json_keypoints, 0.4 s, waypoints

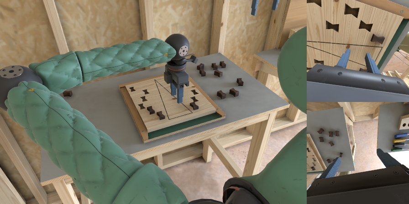R 744 -544 277, 0 0 -100, 0 -100 0, 110. L 635 -35 68, 0 1 -100, -100 9 0, 46. Camera -42 360 641, 73 -32 -61, -44 -90 -6
{"right": {"points": [744.5, -544.4, 397.5, 744.2, -479.1, 277.6, 744.2, -609.1, 277.4]}, "left": {"points": [635.5, -35.2, 188.0, 602.6, -31.7, 68.1, 668.1, -37.3, 68.0]}}

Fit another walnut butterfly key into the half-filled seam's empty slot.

{"right": {"points": [743.4, -542.8, 398.8, 743.4, -477.8, 278.8, 743.3, -607.8, 278.8]}, "left": {"points": [622.6, -148.2, 188.2, 590.2, -143.4, 68.3, 654.6, -150.6, 68.1]}}
